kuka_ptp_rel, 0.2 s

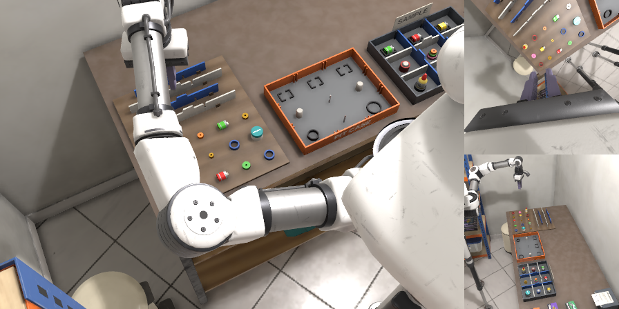R joints -72 107 71 99 -111 -105 8, 684 159 331, 0 0 -100, -64 -77 0, 18. Torso joints 653. Base. Camera 122 418 1085, 41 -29 -87, -65 -76 -5

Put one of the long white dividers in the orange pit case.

PTP_REL {A1 6.07, A2 -0.05, A3 1.19, A4 -4.32, A5 1.25, A6 -0.56, A7 6.75}
